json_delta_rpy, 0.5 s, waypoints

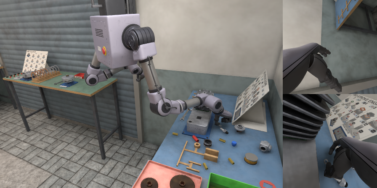R 504 -372 17, 5 1 -100, 100 -5 5, 14, tips 16 26 108, 23 67 109, 5 44 74, -11 40 66, -27 38 59. L 344 282 169, 24 63 -74, -96 26 -8, 96, tips 15 12 123, 26 -105 124, 5 -106 125, -16 -106 122, -40 -102 103. Base. Camera -396 -986 707, 44 80 -42, 86 -50 -6

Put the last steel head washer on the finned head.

{"right": {"position": {"x": -0.4, "y": -0.4, "z": -20.5}, "rotation": {"roll": -0.1, "pitch": -0.1, "yaw": 0.3}, "thumb": {"thumb_x": -0.1, "thumb_y": -0.2, "thumb_z": -0.1}, "index": {"index_x": 0.0, "index_y": 1.3, "index_z": 0.4}, "middle": {"middle_x": 0.0, "middle_y": 0.1, "middle_z": 0.6}, "ring": {"ring_x": 0.0, "ring_y": 0.2, "ring_z": 0.3}, "little": {"little_x": -0.1, "little_y": 0.2, "little_z": 0.1}}, "left": {"position": {"x": 0.1, "y": -0.1, "z": -0.2}, "rotation": {"roll": -0.3, "pitch": -0.1, "yaw": 0.4}}, "base": {"forward": -0.4, "left": 0.2, "turn_left": 0.0}}
